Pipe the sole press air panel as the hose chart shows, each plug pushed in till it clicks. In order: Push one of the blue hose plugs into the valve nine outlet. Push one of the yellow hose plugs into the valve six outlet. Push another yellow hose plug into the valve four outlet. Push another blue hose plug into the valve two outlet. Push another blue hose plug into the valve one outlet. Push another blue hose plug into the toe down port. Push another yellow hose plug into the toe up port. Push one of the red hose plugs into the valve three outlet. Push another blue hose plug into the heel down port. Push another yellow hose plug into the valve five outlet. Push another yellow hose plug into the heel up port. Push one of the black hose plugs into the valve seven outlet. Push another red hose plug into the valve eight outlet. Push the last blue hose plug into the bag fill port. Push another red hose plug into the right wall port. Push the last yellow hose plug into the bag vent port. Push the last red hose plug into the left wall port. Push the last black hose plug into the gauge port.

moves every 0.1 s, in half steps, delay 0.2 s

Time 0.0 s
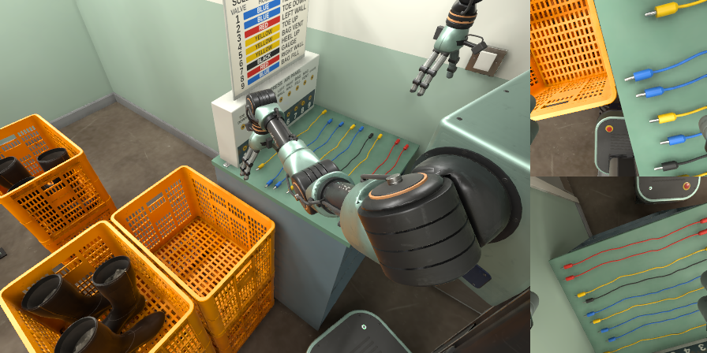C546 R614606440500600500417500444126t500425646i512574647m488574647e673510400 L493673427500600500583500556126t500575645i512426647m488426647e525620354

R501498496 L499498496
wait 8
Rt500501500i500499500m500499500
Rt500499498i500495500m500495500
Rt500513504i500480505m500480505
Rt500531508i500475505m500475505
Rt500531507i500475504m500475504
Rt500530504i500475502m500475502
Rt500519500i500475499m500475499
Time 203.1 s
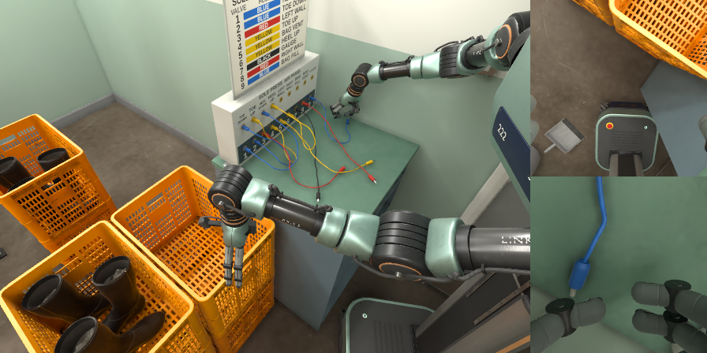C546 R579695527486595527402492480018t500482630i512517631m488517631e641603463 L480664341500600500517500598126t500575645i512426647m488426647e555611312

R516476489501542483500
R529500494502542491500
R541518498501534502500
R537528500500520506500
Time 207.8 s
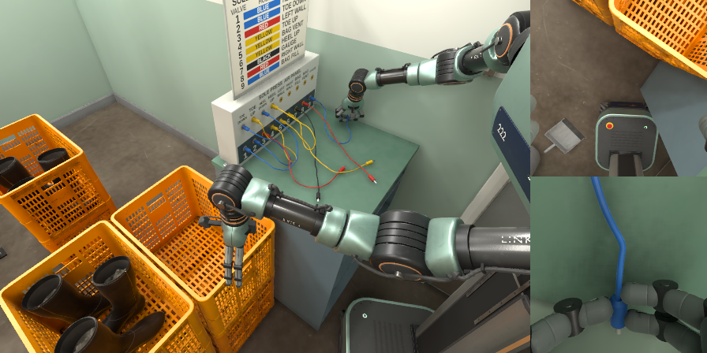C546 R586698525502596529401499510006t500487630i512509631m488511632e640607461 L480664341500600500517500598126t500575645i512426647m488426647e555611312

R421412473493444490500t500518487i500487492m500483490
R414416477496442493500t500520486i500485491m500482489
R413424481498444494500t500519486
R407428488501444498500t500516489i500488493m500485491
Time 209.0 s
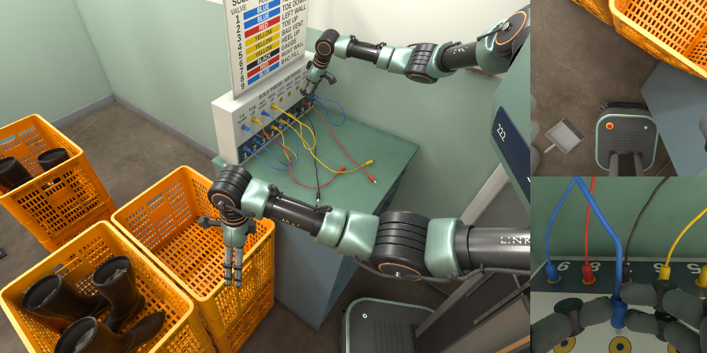C546 R539662521484595525439510422006t500487630i512509631m488511632e616605462 L480664341500600500517500598126t500575645i512426647m488426647e555611312

hold
hold
hold
R493492506499500498500
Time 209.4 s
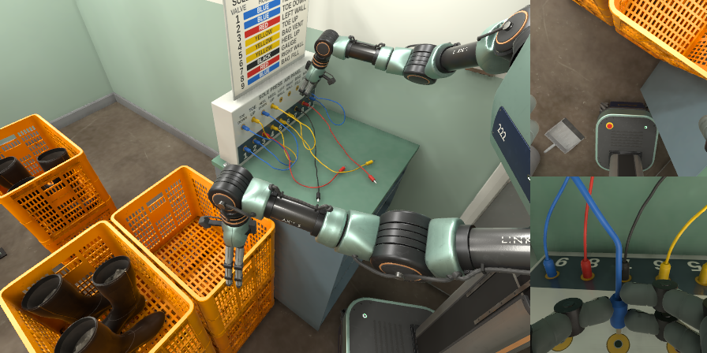C546 R539662521483595526439511421006t500487630i512509631m488511632e616605462 L480664341500600500517500598126t500575645i512426647m488426647e555611312

R486486510497498497500
R486490510
R491498505
R495502504
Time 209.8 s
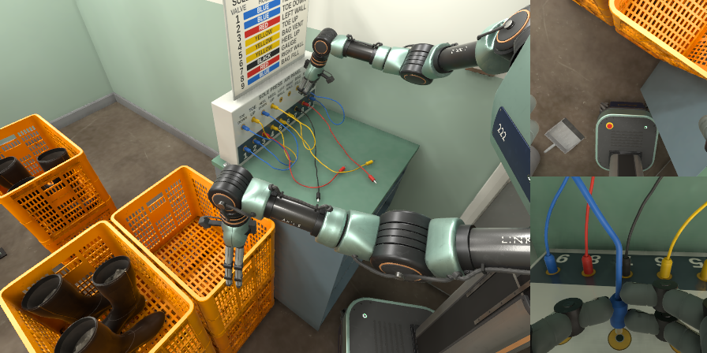C546 R537661522484596525440510421006t500487630i512509631m488511632e612605461 L480664341500600500517500598126t500575645i512426647m488426647e555611312

R495502504
R495500506
R493498506
R490496507
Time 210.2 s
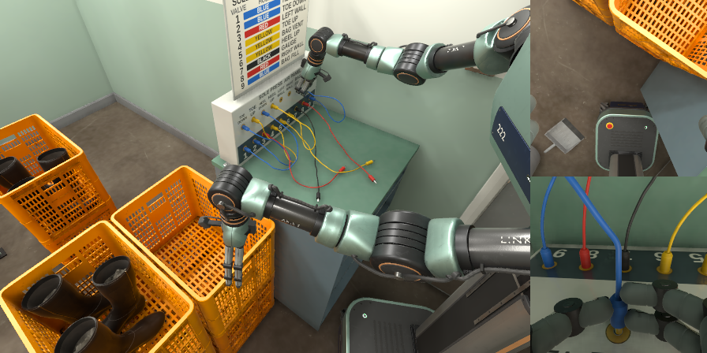C546 R535662524484596524440510421006t500487630i512509631m488511632e608604460 L480664341500600500517500598126t500575645i512426647m488426647e555611312

R488496508m500484491
R484496511t500518487i500486491m500483490
R484496511t500520485i500485490m500481488
R485496513i500484489m500480488
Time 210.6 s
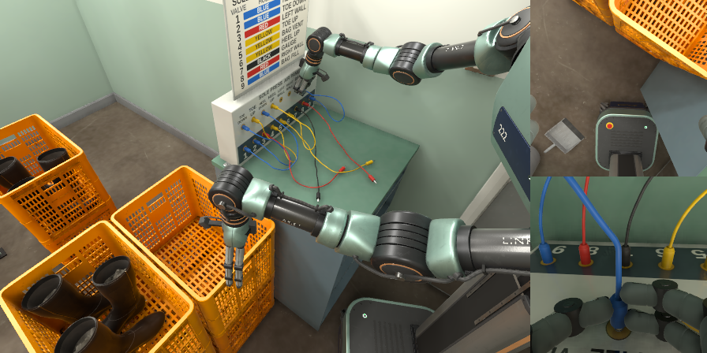C546 R534662526484596524440510420006t500487630i512509631m488511632e603603460 L480664341500600500517500598126t500575645i512426647m488426647e555611312

R483496513
R484496511
hold
hold
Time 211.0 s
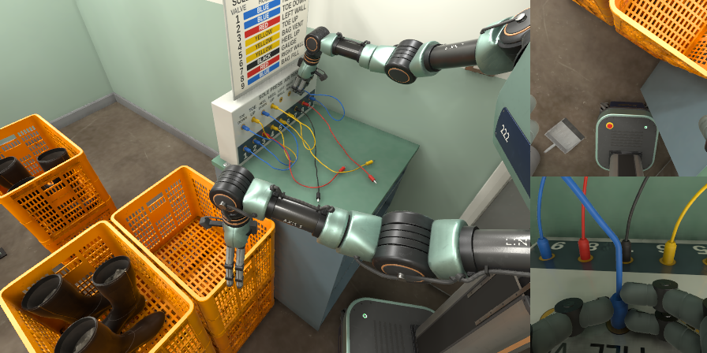C546 R532662527485596524440510421006t500488630i512509631m488512632e599601459 L481664341500600500517500598126t500575645i512426647m488426647e554611312

hold
R495496504t500520485m500480488
R499496498t500515489i500489492m500486491
R505496494t500504496i500499497m500497496
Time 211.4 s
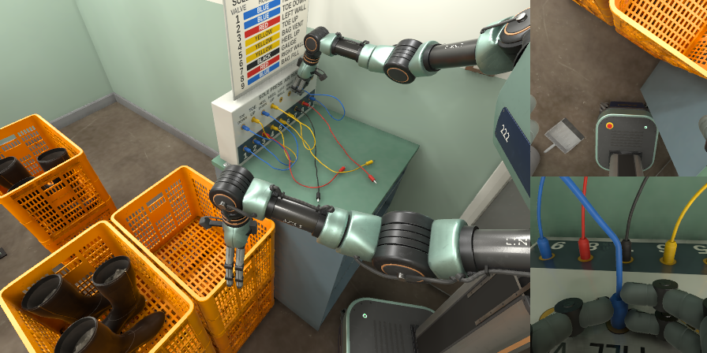C546 R532662527485596524440511421006t500488630i512509631m488512632e598601459 L481664341500600500517500598126t500575645i512426647m488426647e554611312

R511496488t500495499i500507499m500504498
R516486483t500494500i500508500m500506499
R519474480500502500500t500493501i500508501m500506500
R517468480500510500500t500496500i500504500
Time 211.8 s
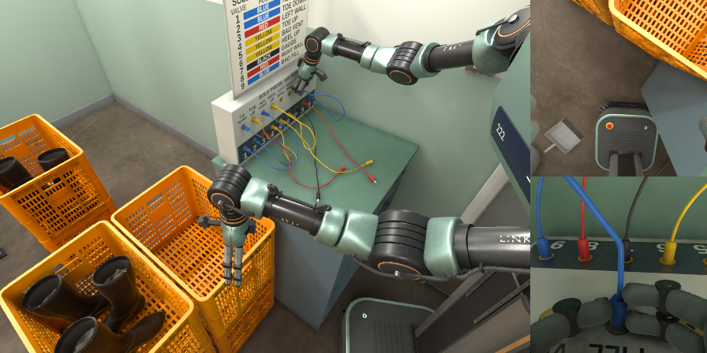C546 R533662526484596524440510421009t500486629i512512630m488513630e602603460 L480664341500600500517500599126t500575645i512426647m488426647e554611312

R518472482498522501500t500499500i500501500m500501500
R520480475496538501500
R526486467496552501500t500501500
R532494459496560499500
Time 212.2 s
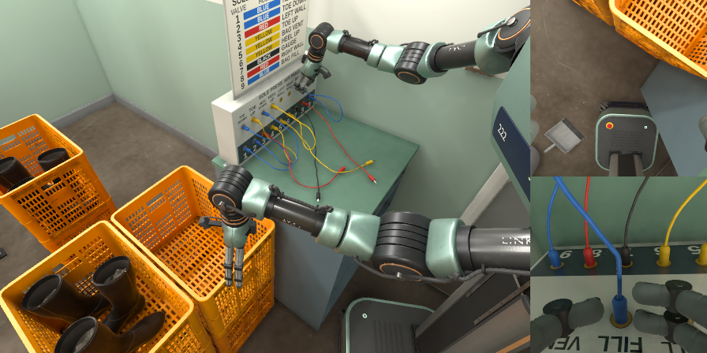C546 R536657523487596525432510427019t500481629i512518630m488517631e608604461 L480664341500600500517500598126t500575645i512426647m488426647e555611312

R535498456494560500500
R536504452494560502500
R537508450496562501500
R538514445498564499500
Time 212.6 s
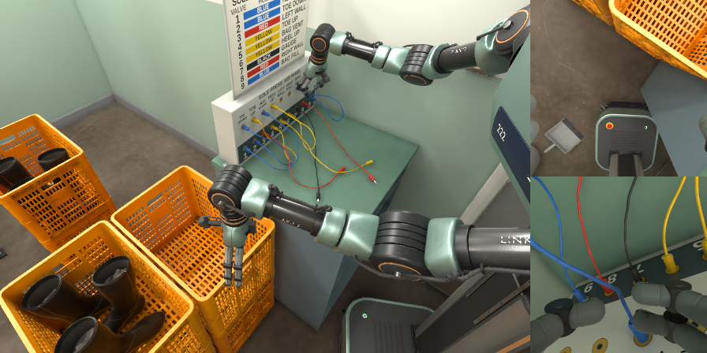C546 R542657515497597526409508460018t500482629i512517630m488517631e614605461 L480664341500600500517500598126t500575645i512426647m488426647e555611312

R538516443498564499500
R538520443498562499500
R540520443498562499500
R540520443499562498500
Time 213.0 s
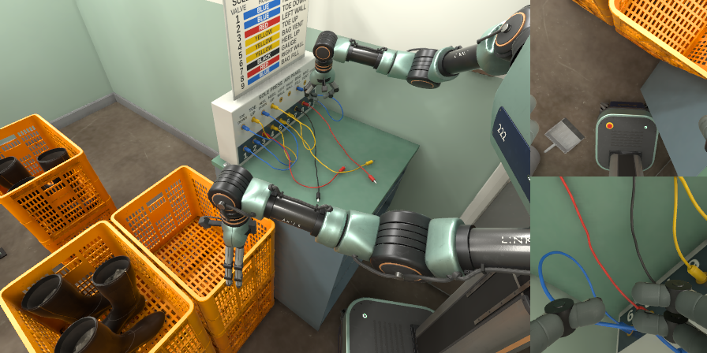C546 R550660504508597523400508504018t500482629i512517630m488517631e618608460 L480664341500600500517500598126t500575645i512426647m488426647e555611312

R540522443501562498500
R541524440501564498500
R541524440502562499500
R541524440504562499500
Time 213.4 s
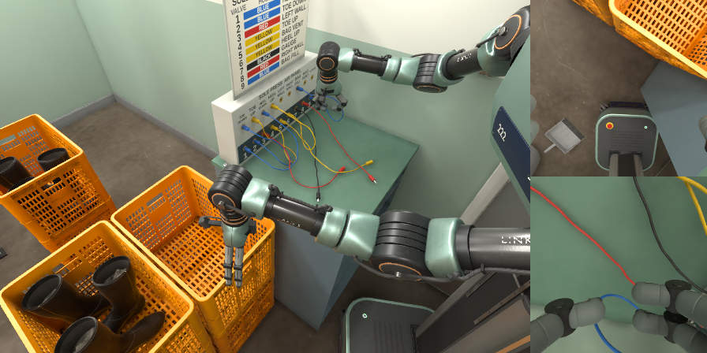C546 R558665493518597517412509546018t500482629i512517630m488517631e623611459 L480664341500600500517500598126t500575645i512426647m488426647e555611312

R542526438503564497500
R542526438503562497500
R542526438505562496500
R541526440508562498500
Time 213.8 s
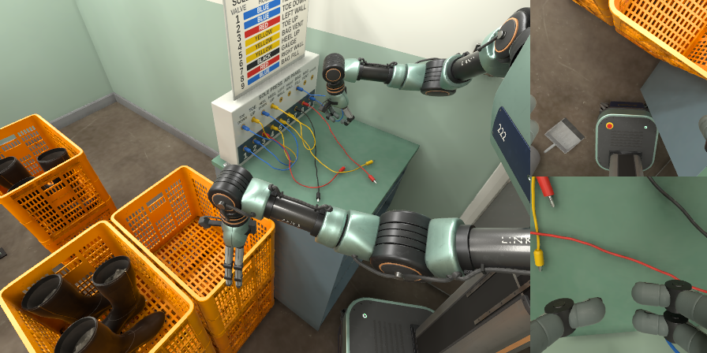C546 R566671480526596510440508580018t500482629i512517630m488517631e628614457 L480664341500600500517500598126t500575645i512426647m488426647e555611312

R540526438508562498500
R542528438508562498500
R542526438506562498500
R540528438508562498500
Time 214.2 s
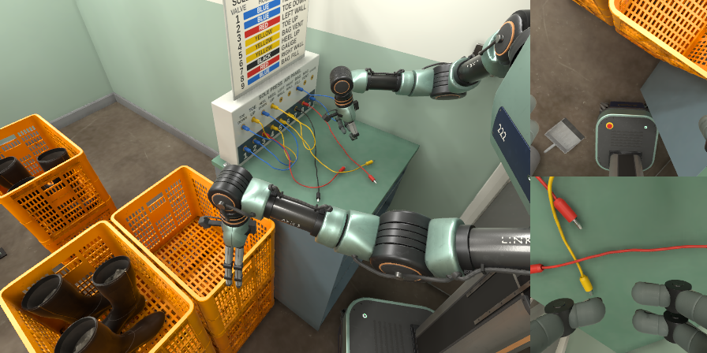C546 R574677468530595503479504598018t500482629i512517630m488517631e635616455 L480664341500600500517500598126t500575645i512426647m488426647e555611312

R539526441508562498500
R541528440508562498500
R540528443508562498500
R538530445506564498500
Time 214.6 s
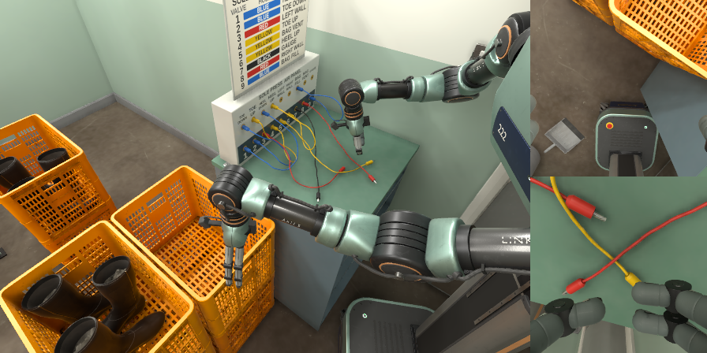C546 R582683456531595494523499597018t500482629i512517630m488517631e642617452 L480664341500600500517500598126t500575645i512426647m488426647e555611312

R535530448506562500500
R533532455506562498500
R526532461506560498500
R519528474504548499500
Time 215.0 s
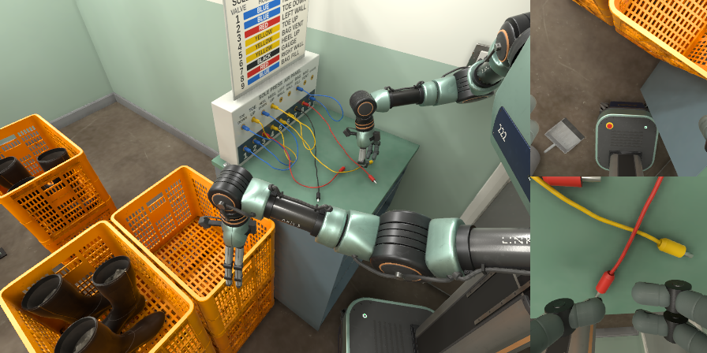C546 R590689445527595486562494578018t500482629i512517630m488517631e651616450 L480664341500600500517500598126t500575645i512426647m488426647e555611312

R510520485502530499500
R505510494500516500500
R501502498
hold
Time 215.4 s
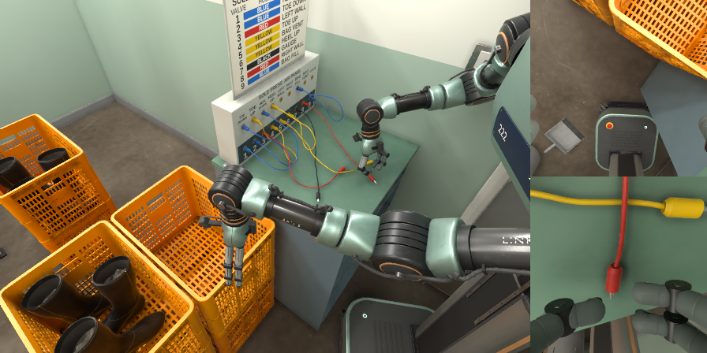C546 R593695440523595481582491556018t500482629i512517630m488517631e655616448 L480664341500600500517500598126t500575645i512426647m488426647e554611312

hold
R504514499500494500500
R504530501502488499500
R504538499
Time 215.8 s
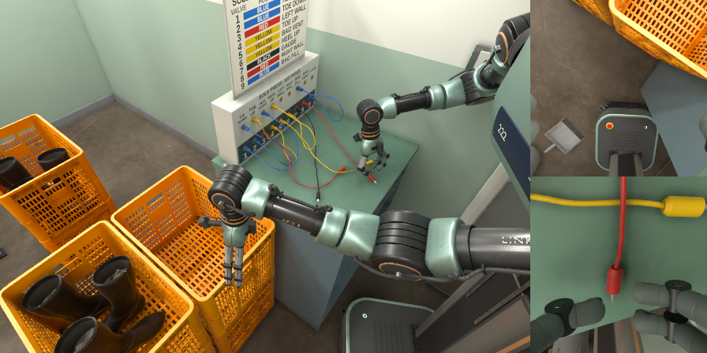C546 R593695440523595480583492555018t500482629i512517630m488517631e655616448 L480664341500600500517500598126t500575645i512426647m488426647e554611312

R502532499
R501524498
R501516498
R501508498
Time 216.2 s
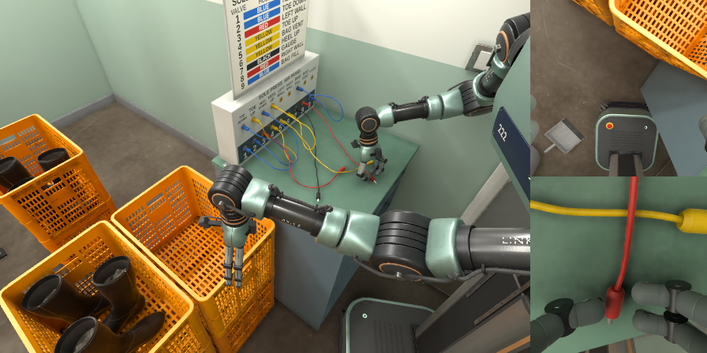C546 R593703440525595482580491559018t500482629i512517630m488517631e654621442 L480664341500600500517500598126t500575645i512426647m488426647e554611312

R502502499
hold
Ri500500501
Rt500504500i500497501m500496500
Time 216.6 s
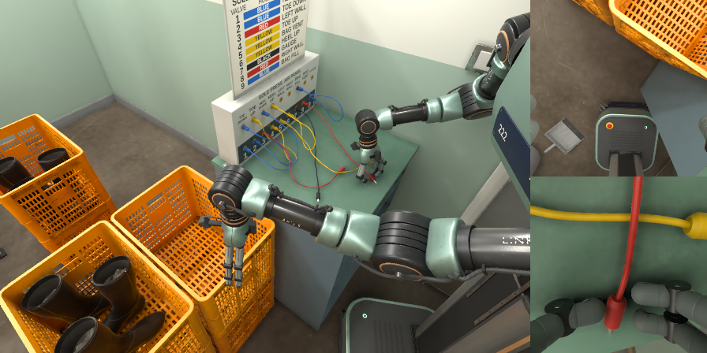C546 R593705440524595482580491559018t500482629i512517630m488517631e654623441 L480664341500600500517500598126t500575645i512426647m488426647e554611312

Ri500496501m500495500
Rt500504500i500496501m500495500
Rt500504500i500496501m500495500
Ri500496501m500495500
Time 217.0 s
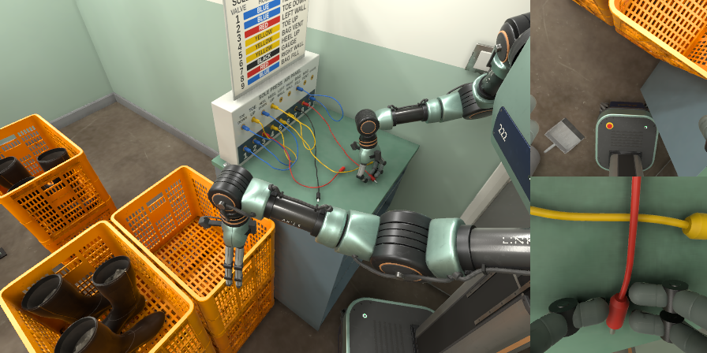C546 R593705441524595482580491559012t500485629i512515630m488514631e654623441 L480664341500600500517500598126t500575645i512426647m488426647e554611312

Rt500498500i500496501m500495500
Rt500503498i500497499m500496498
Rt500511492i500491495m500491494
Rt500519488i500486492m500486491
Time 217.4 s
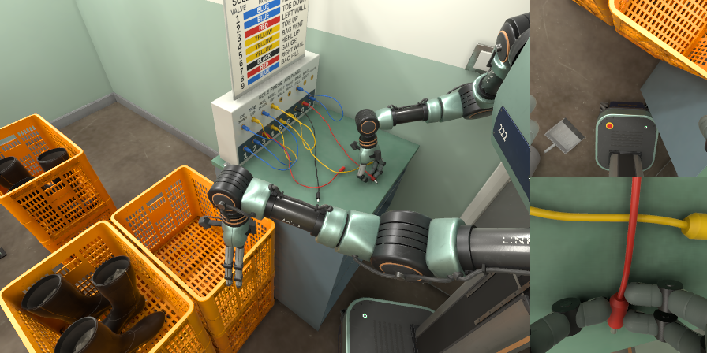C546 R593704441524595482580491559009t500485630i512512630m488510631e654623441 L480664341500600500517500598126t500575645i512426647m488426647e554611312

Rt500520487i500485492m500484490
R501496498t500516489i500489494m500486491
R500484500m500486491
R498472501500498500500t500516490i500489494m500486492
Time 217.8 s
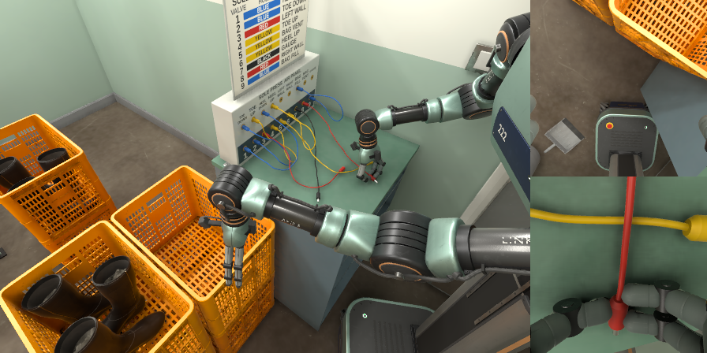C546 R593705441524595482580491559006t500487629i512510629m488511631e654623441 L480664341500600500517500598126t500575645i512426647m488426647e554611312

R497466503498488501500t500514491i500490495m500487493
R494466508498476501500
R482462518498458501500
R470458525498444501500
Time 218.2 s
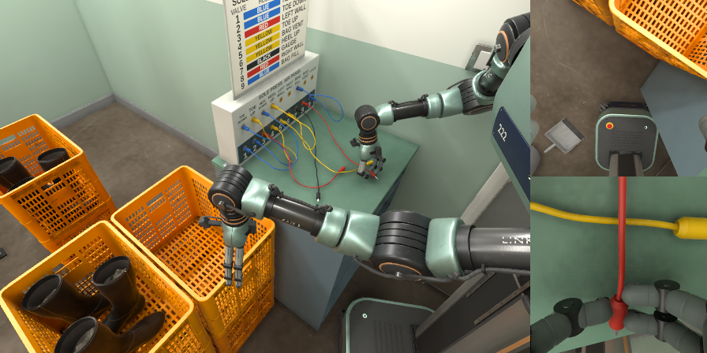C546 R592700441525595483577491564006t500487630i512510630m488511631e654621443 L480664341500600500517500598126t500575645i512426647m488426647e554611312

R464456533498436499500
R463460536498436499500
R459464539498436499500
R458464541498436499500
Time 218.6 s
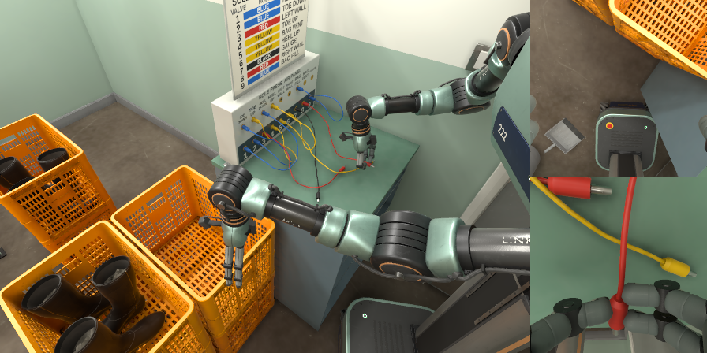C546 R586692448530595492546493588006t500487630i512510630m488511631e648622445 L480664341500600500517500598126t500575645i512426647m488426647e554611312

R458466541495436497500
R458466543495436497500
R457468544495436497500
R455468546495434497500
